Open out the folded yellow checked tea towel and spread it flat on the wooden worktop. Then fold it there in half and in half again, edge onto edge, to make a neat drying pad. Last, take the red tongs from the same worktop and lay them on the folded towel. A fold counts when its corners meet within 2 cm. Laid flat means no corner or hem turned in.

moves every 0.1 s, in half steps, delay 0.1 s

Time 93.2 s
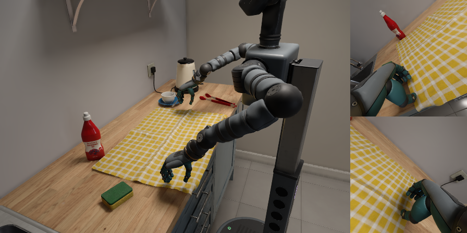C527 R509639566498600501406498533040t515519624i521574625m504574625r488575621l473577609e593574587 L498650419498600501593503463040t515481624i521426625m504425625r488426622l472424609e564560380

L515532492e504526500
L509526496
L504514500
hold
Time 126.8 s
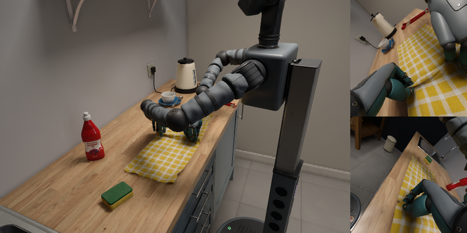C527 R517651493499600498447498415000t516535625i522549625m508550627r487549622l472549609e561577567 L478651510501600502473502404000t514465624i521451625m502451626r487453622l472451609e500594429

R509440500 L501436498
R507460499 L500454500t505464483
R505480498 L499474502
hold
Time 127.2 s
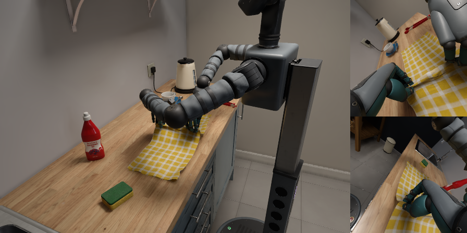C527 R518641493498600498447498415000t516535625i522549625m508550627r487549622l472549609e562571568 L478642509501600502473502404000t514465624i521450625m502451626r487453622l472451609e499591428

hold
hold
hold
R505490496 L499484497
R502476492 L497470494
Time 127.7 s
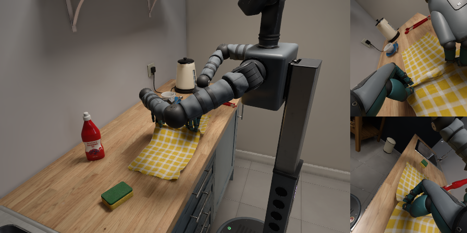C527 R517641493499600498447498415000t516535625i522549625m508550627r487549622l472549609e562570568 L478642510501600502473502404000t514465624i521450625m502451626r487453622l472451609e498591428

R500454484e490470493 L493448487
R498432478e492456489 L493426480
R497414476e492450486 L492408477
R495406475e492454485 L491400475
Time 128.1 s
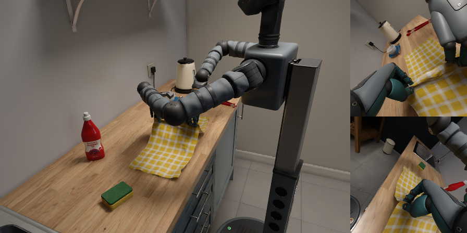C527 R516632490499600498447498415000t516535625i522549625m508550627r487549622l472549609e561564567 L477632507501600502473502404000t514465624i521450625m502451626r487453622l472451609e498587426

R494402474e493452483 L491396475
R494402474e494454481 L491396475
R494402474498500499500e493458476 L491396475
R494404474e495462477 L492400473502498501500
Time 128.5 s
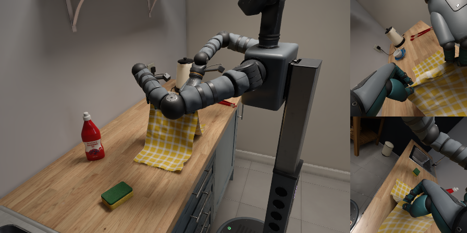C527 R514611485499600498447498415000t516535625i522549625m508550627r487549622l472549609e560553563 L475611501501600502473502404000t514465624i521450625m502451626r487453622l472451609e497579423

R495414477e495468477 L493410476
R497426480e495472477 L494420481
R497434485e495476479 L495428484
R497438485e495478479 L497432485499500502500
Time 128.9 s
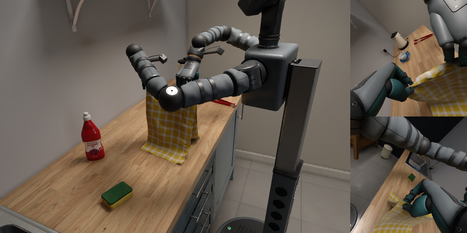C527 R512592480499600498447498415000t516535625i522549625m508550627r487549622l472549609e559545559 L472592496501600503473503404000t514465624i521450625m502451626r487453622l472451609e496572423

R497438485e495480477 L497434485
R499440486e495480475 L499438486
R499454488e497486480 L499450488
R501468494e496492486 L499466493
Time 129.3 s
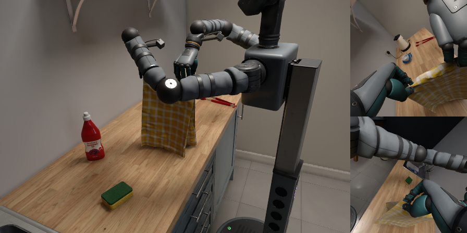C527 R511579477499600498447498415000t516535625i522549625m508550627r487549622l472549609e559539554 L471579493500600503473503404000t514465624i521450625m502451626r487453622l472451609e495566426

R502484496e498496492 L501480498
hold
hold
hold
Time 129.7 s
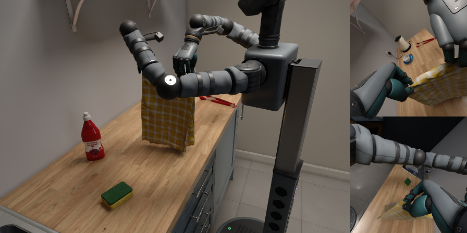C527 R510575475499600498448498415000t516535625i522549625m508550627r487549622l472549609e559537552 L471574492500600503473503404000t514465624i521450625m502451626r487453622l472451609e494564427

R504500500
hold
hold
hold
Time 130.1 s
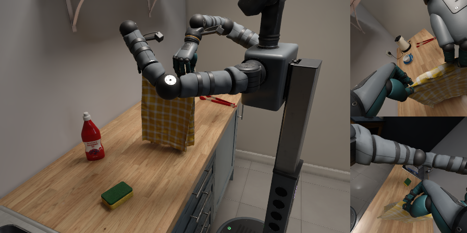C527 R510575475499600498448498415000t516535625i522549625m508550627r487549622l472549609e559537552 L471574492500600503473503404000t514465624i521450625m502451626r487453622l472451609e494564427

L503498499
hold
hold
hold
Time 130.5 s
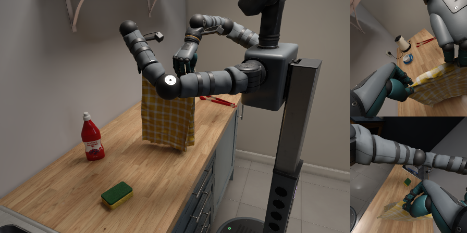C527 R510575475499600498448498415000t516535625i522549625m508550627r487549622l472549609e559537552 L471574492500600503473503404000t514465624i521450625m502451626r487453622l472451609e494564427

hold
hold
hold
hold
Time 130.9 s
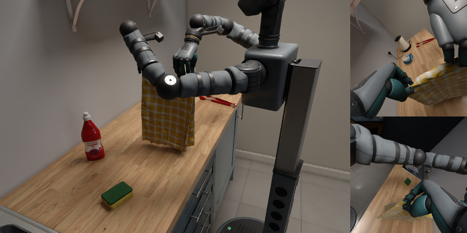C527 R510575475499600498448498415000t516535625i522549625m508550627r487549622l472549609e559537552 L471574492500600503473503404000t514465624i521450625m502451626r487453622l472451609e494564427

hold
hold
hold
hold
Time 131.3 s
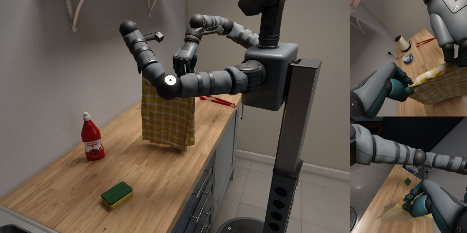C527 R510575475499600498448498415000t516535625i522549625m508550627r487549622l472549609e559537552 L471574492500600503473503404000t514465624i521450625m502451626r487453622l472451609e494564427

hold
hold
R505508503 L504506502500500500500
R505518507 L505516507
R507524513500500500500 L508522514
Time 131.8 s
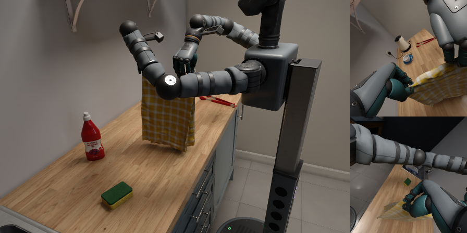C527 R510575476499600498448498415000t516535625i522549625m508550627r487549622l472549609e559538553 L471575492500600503473503404000t514465624i521450625m502451626r487453622l472451609e494565427

R512526520 L510524519
R517528532 L516526529
R521528541 L521526541
R523528549 L525526550
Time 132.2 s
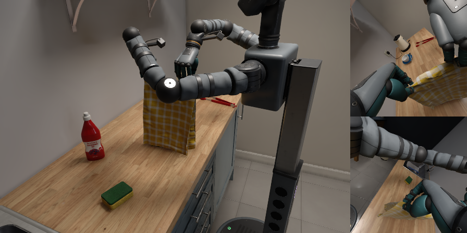C527 R512581481499600498448498415000t516535625i522549625m508550627r487549622l472549609e561542560 L473581497500600503473503404000t514465624i521450625m502451626r487453622l472451609e494568428

R527528555 L527526555e492504527
R529528559e533520548 L529526559500500500500
R530528562e538520548 L530526562
R532530563e543528551 L529530564
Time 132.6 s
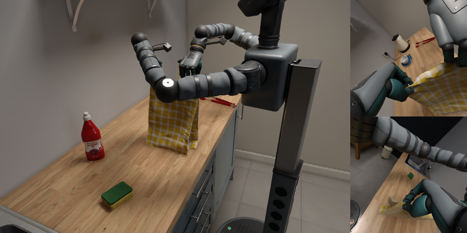C527 R517588493499600498448497415000t516535625i522549625m508550627r487548622l472549609e569546571 L478587510500600502473502404000t514465624i521450625m502451626r487453622l472451609e492569434

R532536563e545532547 L531536565
R531540565 L531538565
R531544565 L532542563
R531546565 L530546562
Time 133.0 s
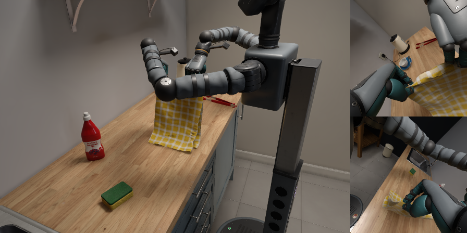C527 R523595506499600498448497415000t516535625i522549625m508550627r487548622l472549609e577551579 L484595523501600502473502404000t514465624i521450625m502451626r487453622l472451609e492572441

R532548563 L529546564
R532548563 L529546564
R530548562e559532525 L530548562
R528552561e558530520 L529550559
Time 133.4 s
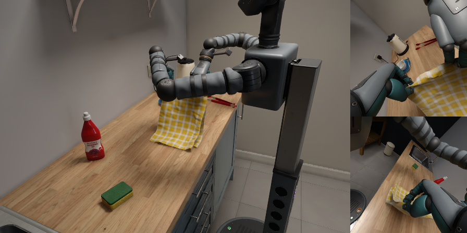C527 R529605520499600497448497415000t516535625i522549625m508550627r487548622l472549609e590560586 L490605537501600502473502404000t514465624i521450625m502451626r487453622l472451609e492577451

R528554558e551532514 L526552557
R528556554e549530511 L525556555
R526558553 L526556553
R524560552 L524558552
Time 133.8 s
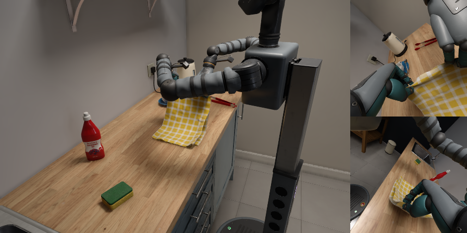C527 R535617533499600497448497415000t516535625i522549625m508550627r487548622l472549609e602567590 L495617550501600502473502404000t514465624i521450625m502451626r487453622l472451609e495581462

R524558552 L524558552
R524558547 L523558546
R522556544 L521556541
R518554537 L518552537
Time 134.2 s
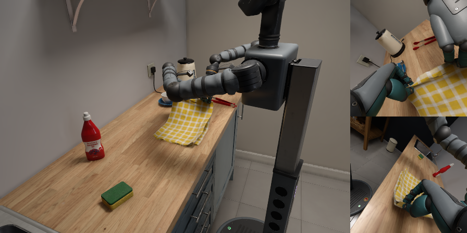C527 R540631545499600497448497415000t516535625i522549625m508550627r487548622l472549609e611573590 L500630562501600502473502404000t514465624i521450625m502451626r487453622l472451609e500587473

R516552534 L516552534
R516552534 L515552531
R517552532 L515552531
R514550528 L516548529
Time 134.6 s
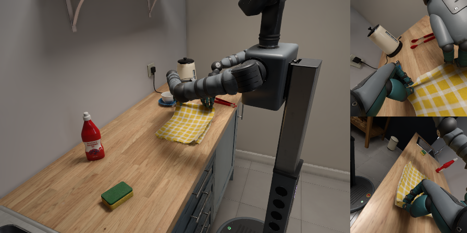C527 R544644555499600497448497415000t516535625i522549625m508550627r487548622l472549609e616578589 L504644572501600502473502404000t514465624i521450625m502451626r487453622l472451609e508593484

R513544526e499510497 L513542526e537498545
R510534519 L511532517e531492540
R508524514 L508522511e528494533
R504512505 L505512503e518498521
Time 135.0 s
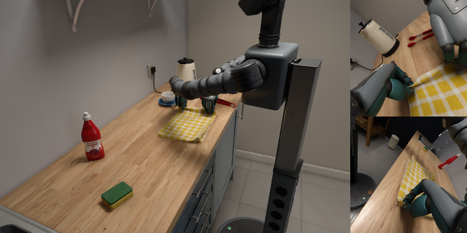C527 R546653561499600497448497415000t516535625i522549625m508550627r487548622l472549609e617580589 L507653578500600502473502404000t514465624i521450625m502451626r487453622l472451609e515592492

R503504499
hold
hold
Rt504537482l500501500 Lt505465483i497521489
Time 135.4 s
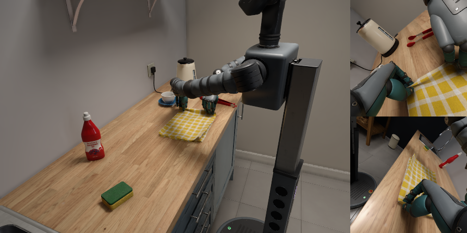C527 R547654561499600498448497415000t516535625i522549625m508550627r487548622l472549609e617580589 L507654578500600502473502404000t514465624i521450625m502451626r487453622l472451609e515592492

Rt502522491i498495497m497499497r499510502l496510503 Lt503478491i499509496m502502497r499491501l498492502
Rt499490500i501526503m497522501r499526503l496530503 Lt501505500i500481503m501482501r499476502l497476503
Rt499467500i501541501m499537500r498537501l500539499 Lt500525501i500468501m500469501r498464501l500467501
Rt500459500i499542498m498540498r500531499l504532495 Lt500531501i499472500m501469500r501477499
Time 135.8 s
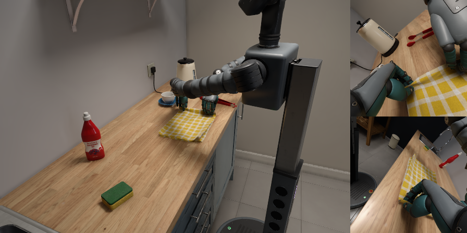C527 R547654561499600498448498415012t515534624i522561627m505562627r486566625l468569613e617580589 L507654578500600502473502404008t515463623i521441627m502441626r486437624l469436612e515592492

Rt500471499i499525497m499524498r502517498l503518495 Lt500523500i499482497m502482498r502490498
Rt500489499i499509498m499511498r502511497l502508497 Lt500508499i500492498m502493498r502494498l502493498
Rt500498500i500501500l500506498
R499498497m500501500l500504498 Li500499500m500499500
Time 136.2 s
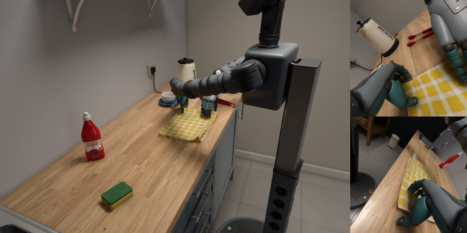C527 R547654561499600498448498415081t515498624i521595625m504594625r487592622l472592608e617580589 L507654578500600502473502404060t515491624i521416625m504416625r488418622l472415610e515592492

Rt500501500
hold
Rl501500500
Rl501498501
Rl500499501
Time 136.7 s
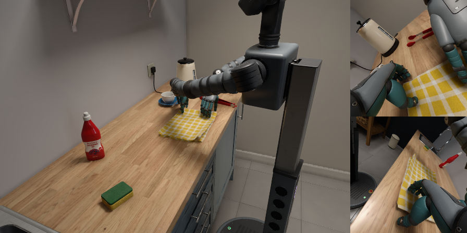C527 R547654562499600498448497415080t515499624i521594625m504594625r487594621l473595607e617580589 L507654578500600502473502404060t515491624i521416625m504416625r488415622l473413609e515592492

R502496496l500501500 L503496495
R502486496 L502486496
R500472496 L501472494e488480501
R497454485 L495452484500498500500
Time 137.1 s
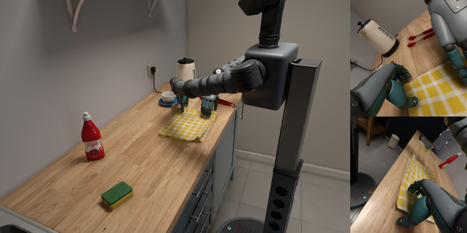C527 R547652561499600498448497415080t515499624i521594625m504594625r487594621l473595607e617580589 L507652579500600502473502404060t515491624i521416625m504416625r488415622l473413609e515592492

R492444468 L487442470500492500500
R482460440499500502500 L471458444500480500500
R472482414496500503500 L459484421503472499500
R468496399496498503500e445508500 L451498410503468499500
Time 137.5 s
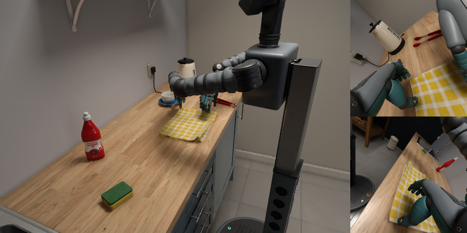C527 R544643553498600497448496415080t515499624i521594625m504594625r487594621l473596607e617577590 L502643570499600502483502401060t515491624i521416625m504416625r488415622l473413609e505587482

R469500397496498503500e437506498 L452502408503466499500
R471500398496500503500 L453502411503466499500
R471498398496500503500 L453502411503468499500
R471498398496500503500 L453502411503468499500
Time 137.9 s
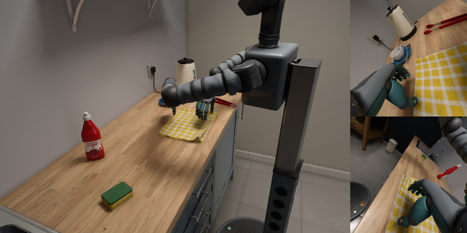C527 R536643530497600495449494414080t515499624i521594625m504594625r487594621l473596607e604579589 L491643551499600505509505400060t515491624i521416625m504416625r488415622l473413609e496587460

R469500397496500503500 L453502411501468498500
R468502399496500503500 L451504410501468498500
R467500402496502503500e419518461 L454506409502470501500
R467498409 L461506413502474501500
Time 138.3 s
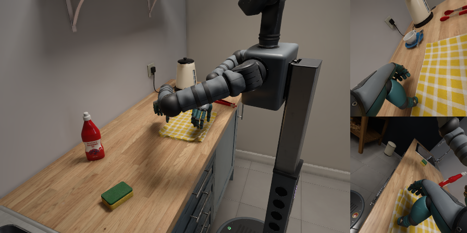C527 R529643508495600492449491414080t515499624i521594625m504594625r487594621l473596607e586583583 L480644531498600506532507406060t515491624i521416625m504416625r488415622l473413609e495587441

R472500421 L469508424500480500500
R480500444 L479508446500488500500
R490498467 L489504469500494500500
R498498487 L498502487
